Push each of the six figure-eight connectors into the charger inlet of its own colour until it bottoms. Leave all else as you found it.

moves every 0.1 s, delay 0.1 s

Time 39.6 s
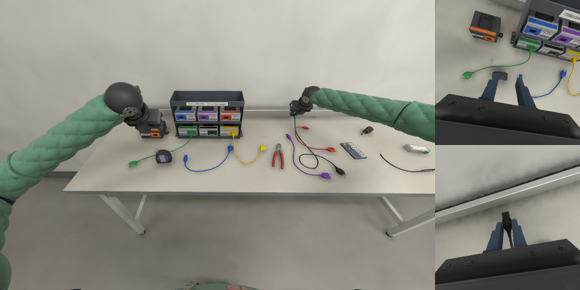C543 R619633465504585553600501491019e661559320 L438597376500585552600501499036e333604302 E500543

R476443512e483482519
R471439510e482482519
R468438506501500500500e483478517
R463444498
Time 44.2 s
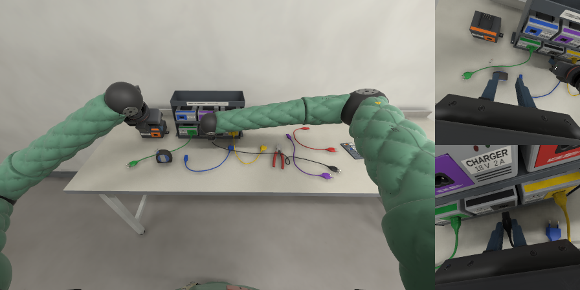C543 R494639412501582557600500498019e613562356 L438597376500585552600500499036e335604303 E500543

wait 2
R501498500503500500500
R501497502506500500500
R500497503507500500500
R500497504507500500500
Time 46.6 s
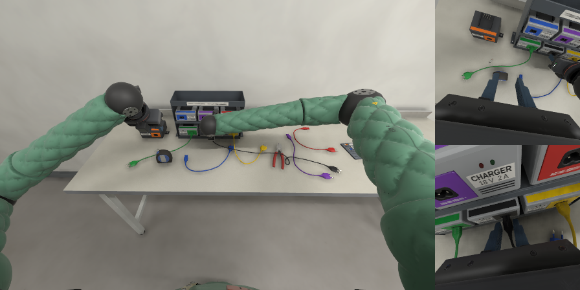C543 R494638417502576565600500497024e612563356 L438597376500585552600500499036e335604303 E500543

R500500494500499500500
R500501488
R501502484500498500500
R502501485
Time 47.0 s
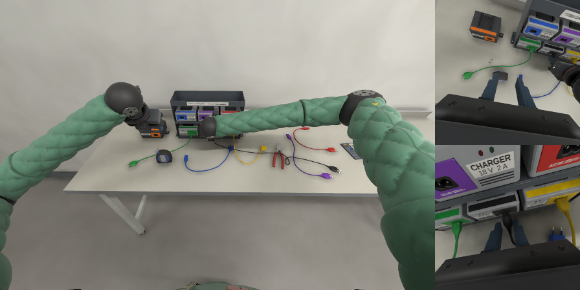C543 R493639413501576565600500498024e613564356 L438597376500585552600500499036e335604302 E500543

R501500490
hold
R500499499
R501499499499500500476
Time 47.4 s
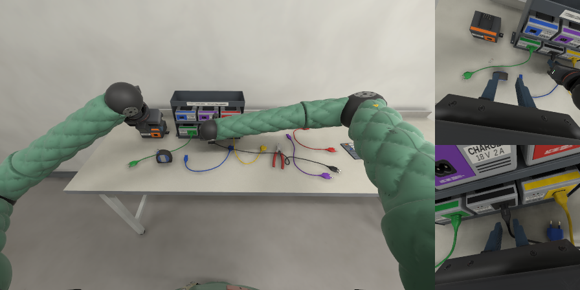C543 R493640411501576565600500499024e613564355 L438597376500585552600500499036e335604303 E500543

hold
R501498499500500500500
hold
R501499501
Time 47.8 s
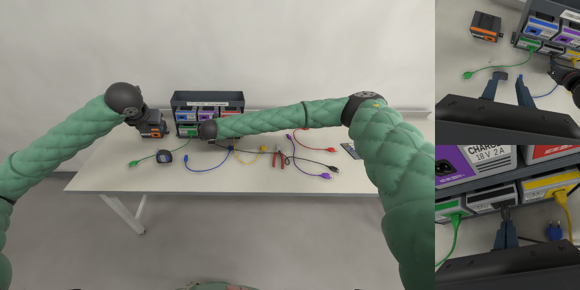C543 R493639411501577564600500499001e613564356 L438597376500585552600500499036e335604303 E500543

R501500505e495500502
R501500508
R501499512
R502500514
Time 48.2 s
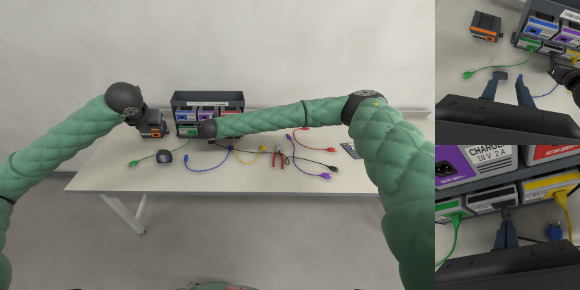C543 R493639412501577563600500499001e613563357 L438597377500585552600500499036e335604304 E500543

R502501517
R502501518
R502501518
hold
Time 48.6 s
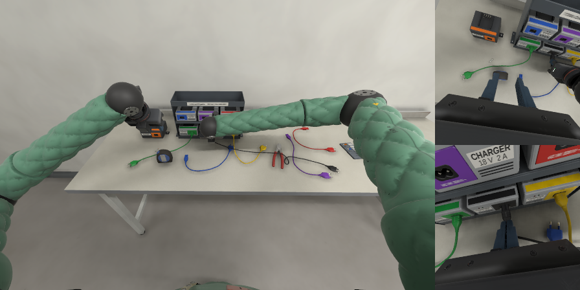C543 R493639413501579561600500500001e612563358 L438597378500585552600500499036e335604305 E500543

hold
hold
R502501513
R502500509504500501500
R501499505
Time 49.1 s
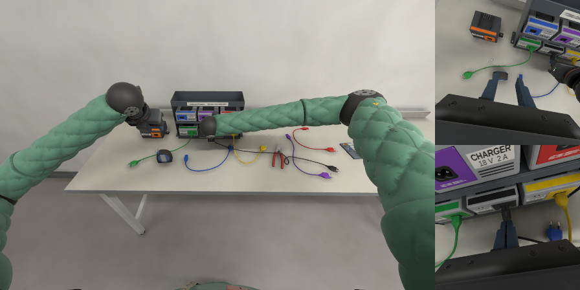C543 R493639413501579561600500499001e613563357 L438597378500585552600500499036e335604304 E500543

R501498502503500500532e497501501
R501498501e498500501
Re497502501
R501497502
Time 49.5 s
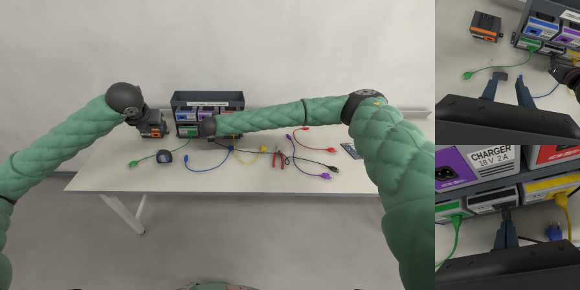C543 R493639411501579562600499500001e613563356 L438597377500585552600500499036e335604303 E500543

hold
hold
hold
hold
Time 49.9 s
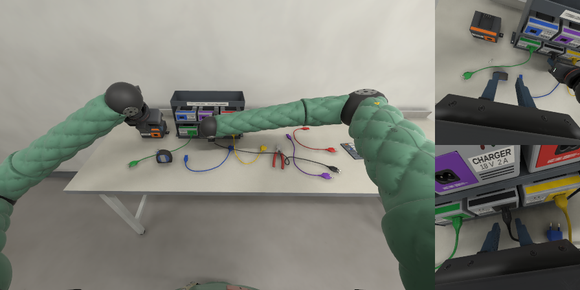C543 R493639412501578563600500499033e613563356 L438597376500585552600500499036e335604303 E500543

hold
hold
hold
hold
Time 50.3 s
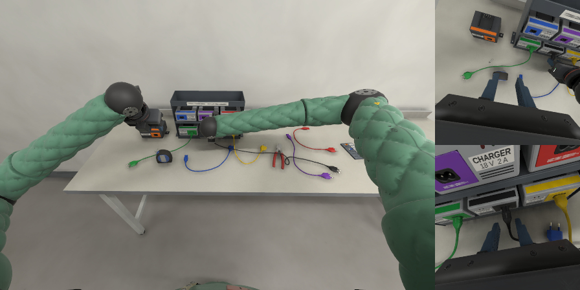C543 R493638412501578563600500499033e613562356 L438597376500585552600500499036e335604303 E500543

R501500503499500501497
R501500506498500501493
R501501508498500500500
R501500507498500500500
